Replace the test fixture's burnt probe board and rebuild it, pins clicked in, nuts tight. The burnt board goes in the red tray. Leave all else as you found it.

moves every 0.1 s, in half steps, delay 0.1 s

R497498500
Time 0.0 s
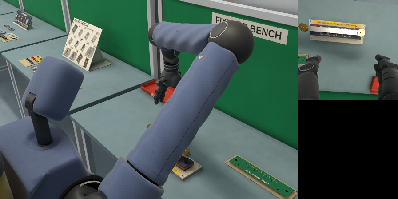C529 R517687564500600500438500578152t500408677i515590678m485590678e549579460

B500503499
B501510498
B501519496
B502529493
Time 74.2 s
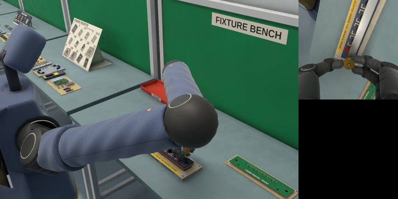C529 R526710512499600500546500589019t500478658i515520659m485520659e517602407

R500496500500404500500t500505498
R498496501500404500500t500507498i500495499m500495499e498500497
R498496501500406500500i500495498
R498496501499406498500m500495498e497496500
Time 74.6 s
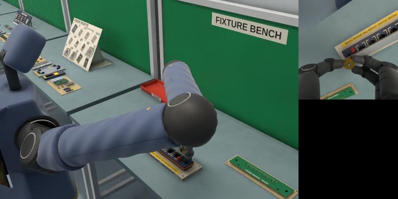C529 R527710512500600500477500597018t500479658i515519659m485519659e516601406

R498498501499404498500t500507497i500495498m500494498
R498498504500404500500e497496500
R500498503500406500500
R497496502500406500500e498498501
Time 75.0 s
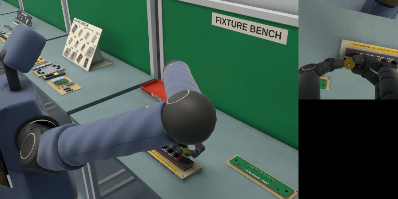C529 R527710512500600500425500566018t500479658i515519659m485519660e516600407

R497498502499406498500
R497498502499404498500e498496501
R497498502500404500500
R497498502500406500500e497498500
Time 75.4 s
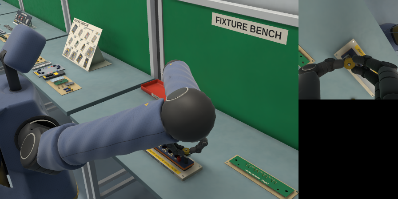C529 R527710512500600500400500492017t500479658i515519659m485519660e515598408

R496498501500406500500
R496498501499406498500e497496500
R496498501500404500500
R496498501500404500500e498496497
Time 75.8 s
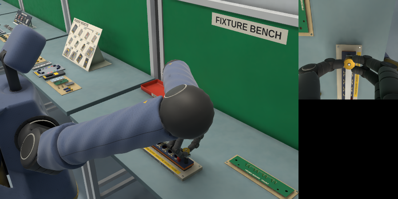C529 R527710513500600500429500429017t500479658i515519659m485519660e515597408

R497498500500406500500
R497498500500406500500e498496497
R497498500500404500500
R497498500500406500500e498498497
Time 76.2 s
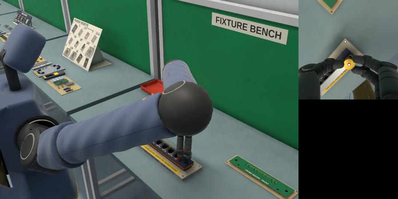C529 R526710513499600500493500400017t500479658i515519659m485519660e514595409

R497498500500406500500
R497498500502404499500e494498495
R497498500502404499500
R497498500500406500500
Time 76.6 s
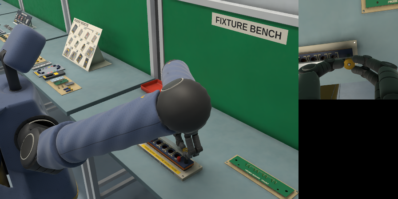C529 R526710513500600500552500415017t500479658i515519659m485519660e513593409

R499498498500406500500e497498500
R499498498500412500500
R497498500500426500500
R499498498500446500500
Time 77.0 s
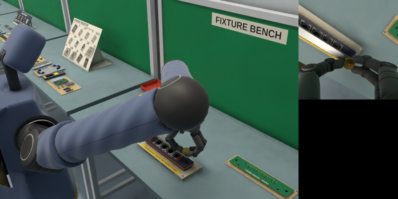C529 R526710512500600500595500468017t500479658i515519659m485518660e512592409

R498498501500474500500
R498498501
hold
hold
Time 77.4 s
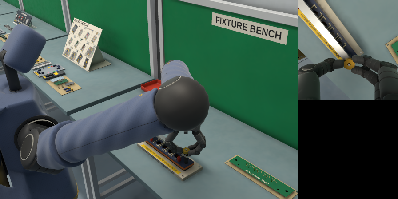C529 R526710512500600500600500492017t500479658i515519659m485518660e512592409

R498498501500504500500t500504499i500497499m500497499
R498498501500506500500t500501500i500499500m500499500e499500498
R498498501500512500500t500499500i500501500m500501500
R498498501500520500500t500497500i500503500m500503500
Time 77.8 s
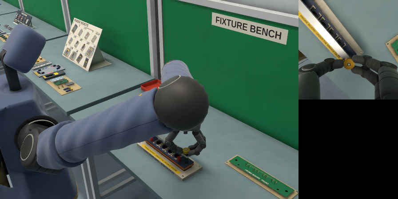C529 R526710512500600500599500488019t500478659i515519660m485519660e512592409

R498498501500536500500t500497500i500504500m500504500
R498496501500554500500m500503500e502506496
R498496501499574498500
R497496502499588498500m500501500e505508496
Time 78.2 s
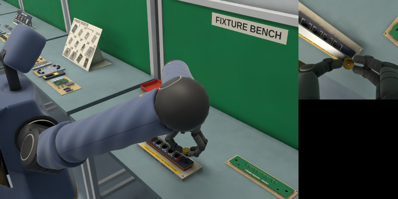C529 R526710512499600500590500457025t500475659i515523660m485523660e512592409

R497496502502592499500
R498496501502594499500e504512492
R498498501500594500500i500501500m500501500
R498498501500594500500e504510499
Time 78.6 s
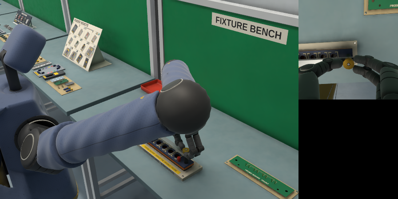C529 R526709513500600500534500406026t500474659i515523660m485523660e513594409

R498498501500594500500
R498496501500596500500e504510495
R498498501500594500500
R498496501500594500500e504510495
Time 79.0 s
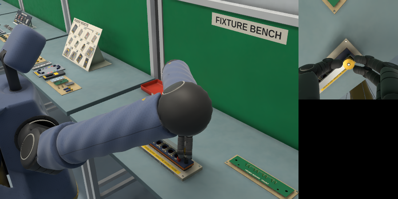C529 R527710513500600500465500407027t500474659i515524660m485524660e514596408

R500498500500594500500
R499498498499596498500e504510495
R499498498499596498500
R497496500500594500500e504510495
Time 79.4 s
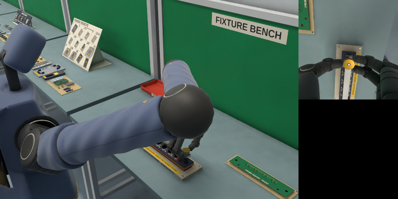C529 R527709512500600500412500453027t500474659i515524660m485524660e515597408

R497498500500594500500
R497498500500594500500e502510493
R497498500500594500500
R497496500500594500500e502510493
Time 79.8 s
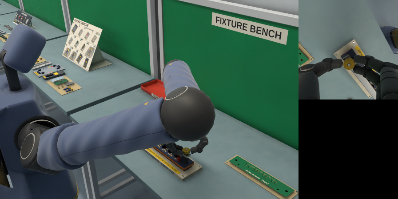C529 R527710512500600500401500512027t500474659i515524660m485524660e515598408

R497496500500594500500
R497496500499594498500e504510495
R496498501499596498500
R496498501502596499500e501508494
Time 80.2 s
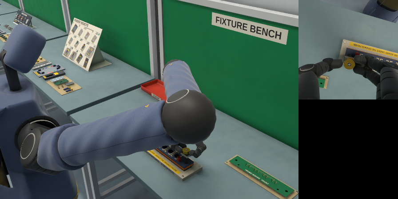C529 R527709512500600499440500580027t500474659i515524660m485524660e516600407

R496498501502594499500
R496496501500594500500
R496498501500594500500e504512495
R497498500500594500500
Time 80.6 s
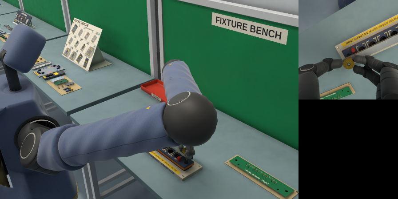C529 R527710512500600500497500600027t500474659i515524660m485524660e517601407

R496496501500594500500e502508493
R496498501500594500500
R497498502500590500500e504508495
R497500502502576499500
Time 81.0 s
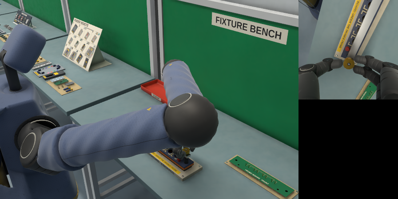C529 R526710512500600499562501578027t500474659i515524660m485524660e517602407

R497500502502552499500
R497498500500526500500
hold
hold
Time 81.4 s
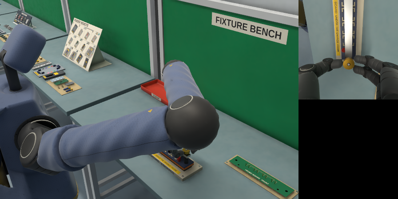C529 R526710512500600500584500554027t500474659i515524660m485524660e518603406

hold
R496498501500496500500t500506500i500495500m500495500
R496498501500492500500
R498498501500488500500m500495500e498500497
R498498501500482500500t500500499i500500499m500500499
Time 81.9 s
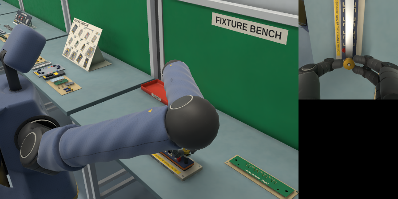C529 R526710512500600500582500557020t500478659i515520660m485520660e517603407

R498498501500464500500t500502498i500498499m500498499
R500498500500446500500t500505496i500496498m500496498
R498496501500426500500t500506497e498498497
R498496501500412500500t500506497m500496498
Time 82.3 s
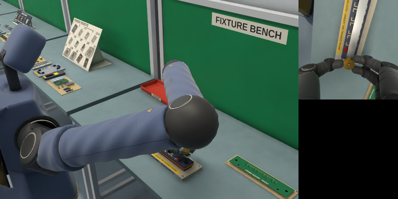C529 R526710512500600500560500580018t500478658i515519659m485519660e517602406

R498496501499406498500e497496500
R498496501499406498500t500507497i500495499m500495498
R500496503500404500500e497496500
R500496503500404500500
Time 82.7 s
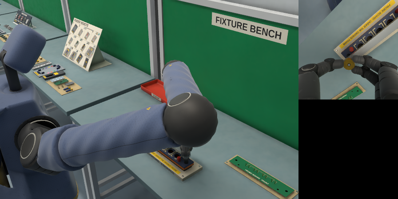C529 R526710512500600500495500600017t500478658i515518659m485519659e516601407

R497496502500406500500e497496500
R497498502500406500500
R498496504499404498500e498496501
R497496502499404498500
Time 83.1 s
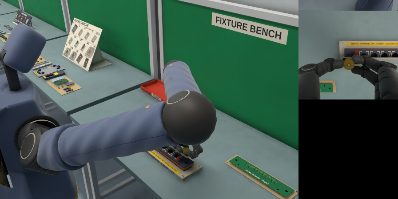C529 R527710512500600500438500578017t500478658i515518660m485518659e516600407

R497496502499404498500e498496501
R497498502500406500500
R497498502500406500500e497496502
R497498502500406500500
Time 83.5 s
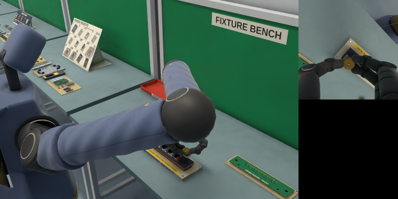C529 R527710512500600500400500510017t500478658i515518660m485518659e515598407

R495496504499406498500
R496498501499406498500e497496500
R496498501500404500500
R494496502500404500500e496496498
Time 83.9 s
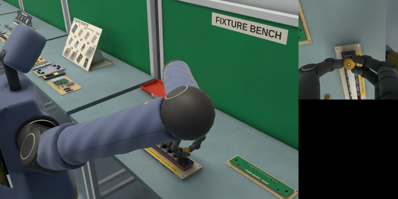C529 R527710512500600500413500450017t500479658i515518660m485518659e515597408

R496498501500406500500
R496498501500406500500e498498497
R494498499500404500500
R494498499499404498500e498498497
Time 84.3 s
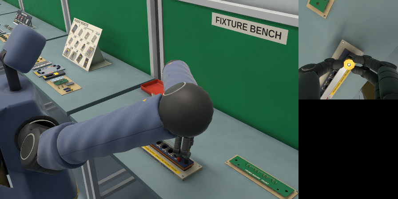C529 R527710513499600500475500403017t500479658i515518660m485518659e514595409

R494498499500406500500
R496498498500406500500e496498495
R496498498500406500500
R496498498500406500500e496498495
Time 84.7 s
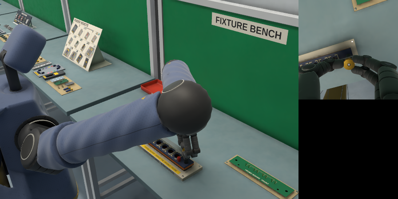C529 R526710513499600500536500407017t500478658i515518660m485518659e513594409

R497498500500404500500
R497498500500404500500e496498495
R499498498500412500500
R499498498500426500500
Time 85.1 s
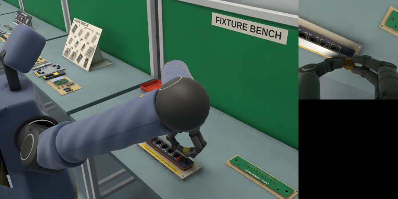C529 R526710512500600500588500453017t500479658i515518660m485518659e512593409

R497498500500448500500t500507497i500495497m500496499e498500494
R497498500500474500500
hold
hold
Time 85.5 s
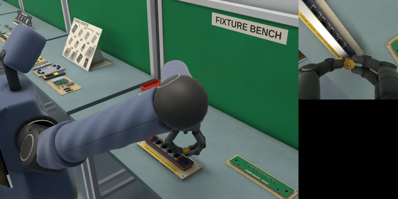C529 R526710512500600500600500491017t500479658i515518659m485518660e512592409

R498498501500504500500t500506498i500496498m500497499
R498498501500506500500t500502499i500498499m500499499
R498498501500512500500t500499500i500501500m500501500
R498498501500520500500t500498500i500502500m500502500
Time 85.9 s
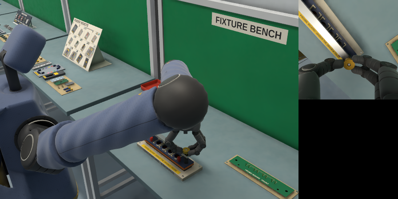C529 R526710512500600499599500489017t500479658i515518659m485519660e512592410

R498496501502536499500t500497500i500503500m500503500
R498496501502554499500t500497500i500504500m500503500e501508492
R497496500500574500500i500503500
R497496502500588500500e505508496
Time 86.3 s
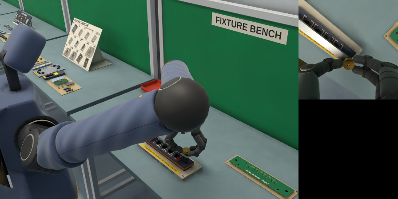C529 R526710512500600500590500457025t500475659i515522659m485522660e512593409

R497496502500594500500
R498496501500596500500m500501500e505510496
R498498501500598500500i500501500
R498498501500598500500m500501500e505510496
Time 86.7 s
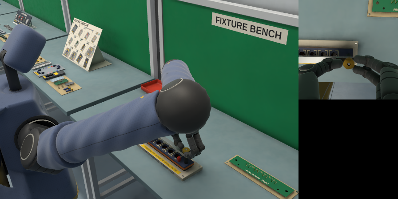C529 R526709512500600500549500413026t500474659i515523660m485523660e513594409

R498498501500596500500
R498496501499596498500e505510496
R498498501499596498500
R498498501500596500500e504510495
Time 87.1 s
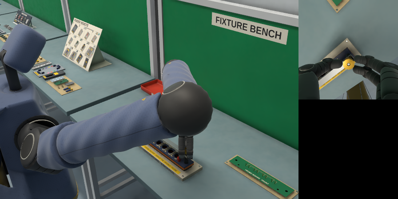C529 R526710512500600500470499405027t500474659i515524660m485524660e514596409

R498498501500596500500
R499496498500596500500e502512493
R499498498500596500500
R497498500502596499500e502512493
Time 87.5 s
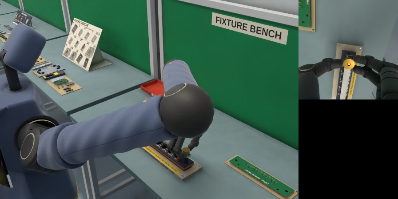C529 R527709512499600500415499448027t500474659i515524660m485524660e515597408

R497498500499596498500
R497496500500596500500e503510498
R498496501500596500500
R497496500500596500500e502510493
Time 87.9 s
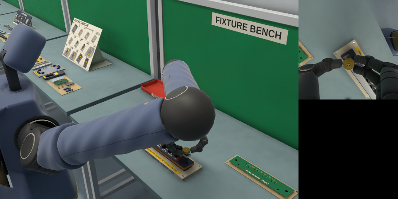C529 R527710512500600500402500517027t500474659i515524660m485524660e516599407

R497498500500596500500
R497498500500596500500e502510493
R496498501500596500500
R496496501500596500500e504510495
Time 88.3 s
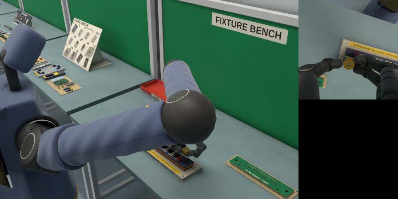C529 R527710512499600500431500572027t500474659i515524660m485524660e516600407

R496498501500596500500
R496498501499598498500e504510495
R496498501499598498500
R496496501500596500500e501508494
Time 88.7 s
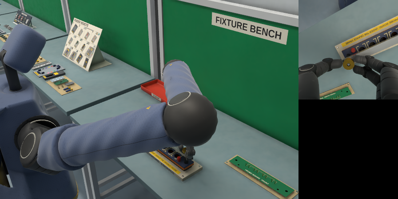C529 R526710512500600500496500600027t500474659i515524660m485524660e517601407

R497498500502596499500
R497498500502590499500e502510493
R496498501500576500500
R497498502500554500500
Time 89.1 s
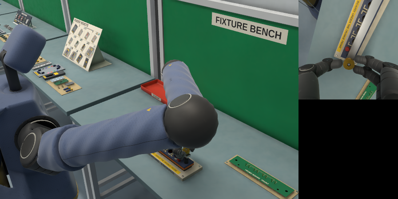C529 R526710512500600500562500579027t500474659i515524660m485524660e517602406

R497500502500526500500
hold
hold
hold
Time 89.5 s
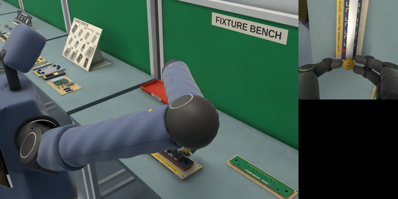C529 R526710512500600500579500561027t500474659i515524660m485524660e518603407

R497496500500496500500t500506500i500496500m500495500
R497496500500492500500
R498496501500488500500i500496500m500495500
R498498501500480500500t500498500i500496501m500499500e498500497
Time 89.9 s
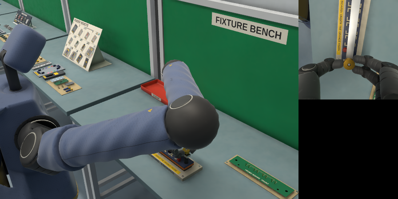C529 R526710512500600500576500565020t500478659i515521660m485520660e518603407

R498498501500464500500t500501499i500499500m500498499
R497498500500446500500t500505497i500498499m500497498
R497498500500426500500t500508496i500497497m500495497e498500497
R498496501500412500500
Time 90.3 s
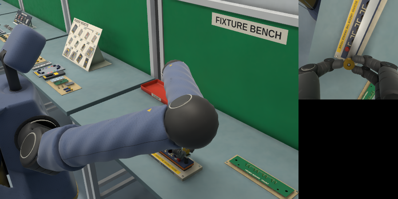C529 R526710512500600500545500589018t500478658i515519659m485519659e517602406

R498496501499406498500t500507497i500495498m500494498e497496500
R498496501499404498500
R498494501500404500500e498498497
R498496501500402500500
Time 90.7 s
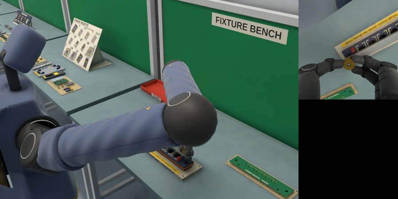C529 R527710512500600500476500597018t500479658i515519659m485519660e516601407

R498496501500404500500e496496498
R497496502500404500500
R497496502499402498500e497496500
R498496501499402498500
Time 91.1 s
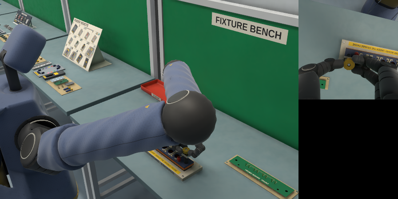C529 R527710512500600500423500564017t500479658i515518659m485519660e516600407

R496496501499404498500e497496500
R496496501500404500500
R496496501500404500500e497496500
R497496500500404500500
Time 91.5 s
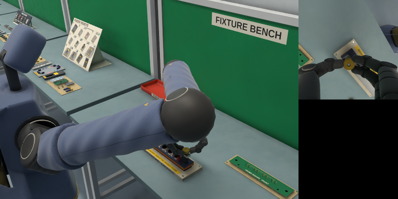C529 R527710512499600500401500488017t500479658i515518659m485519660e515598407

R496496501499402498500e497496500
R496496501499402498500
R496496501500404500500e496498498
R497498500500404500500
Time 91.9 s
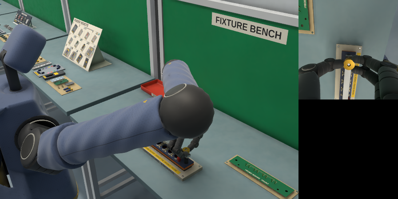C529 R527710512500600500427500431017t500479658i515518659m485519660e515597408

R497498500500404500500e498498497
R497496500500404500500
R497496500500404500500e498496497
R497496500500404500500
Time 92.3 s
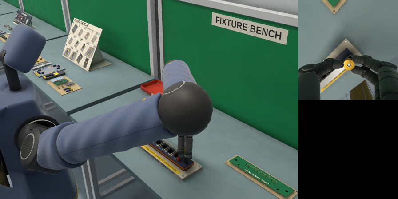C529 R527710513499600500499500400017t500479658i515518659m485519660e514595409

R497496500500404500500e496498495
R497498500500402500500
R497498500500404500500e496498495
R497498500500404500500
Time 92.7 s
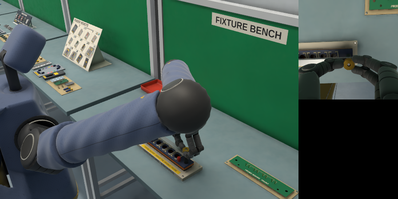C529 R526710512500600500559500419017t500479658i515518659m485519660e513594409

R497496500500404500500e495496496
R497496500500410500500
R497496500500424500500
R497496500500446500500e498500494
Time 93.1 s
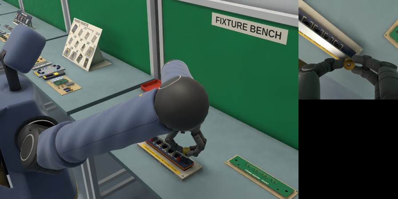C529 R526710512500600500598500480017t500479658i515518659m485519660e512593409

R497494500500474500500
R498492501
R498492501t500506498i500497499m500495498
Rt500504498i500498499m500496498
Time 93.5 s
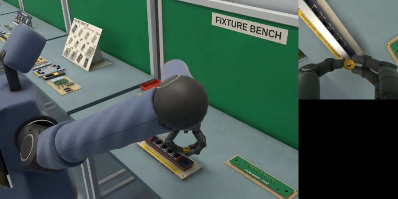C529 R526709512500600500600500492017t500479658i515518659m485519660e512592409

R497494500
hold
hold
hold
R498486501
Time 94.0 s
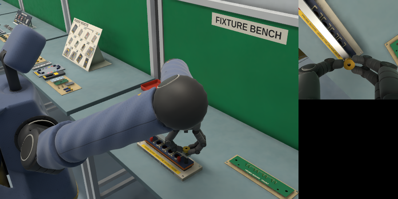C529 R526708512500600500600500492018t500478658i515519659m485519660e512591409

R498472501500502500500
R500456503500516500500
R502450506500530500500e486484495
R510456513500542500500t500505498e492482506
